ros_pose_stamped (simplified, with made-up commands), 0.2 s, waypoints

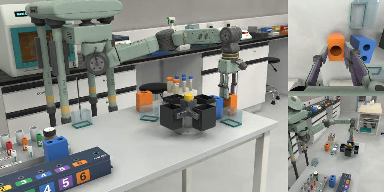R 754 355 899, 0 0 -100, -4 -100 0, 40. Base. Camera 1644 -695 1302, -79 54 -29, 57 82 -4
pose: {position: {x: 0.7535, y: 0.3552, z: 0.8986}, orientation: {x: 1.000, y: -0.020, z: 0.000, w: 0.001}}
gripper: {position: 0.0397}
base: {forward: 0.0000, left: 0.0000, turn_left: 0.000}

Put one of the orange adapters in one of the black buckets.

pose: {position: {x: 0.7534, y: 0.3551, z: 0.8989}, orientation: {x: 1.000, y: -0.016, z: 0.001, w: 0.001}}
gripper: {position: 0.0274}
